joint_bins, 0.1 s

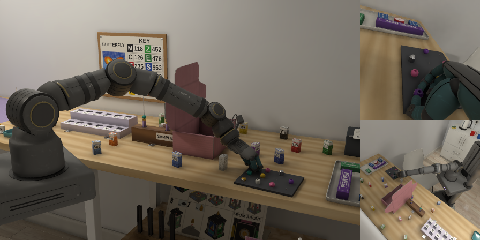R joints -12 73 -41 60 -3 35 111, 654 -201 6, 42 -5 -91, -12 -99 0, 4, tips 15 26 89, 16 49 91, 6 37 58. Torso joints 502. Base. Camera -170 -1005 498, 54 80 -28, 83 -56 -1

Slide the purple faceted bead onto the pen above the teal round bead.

128 128 128 128 128 128 128 0 128 128 128 128 128 128 128 128 128 128 128 128 128
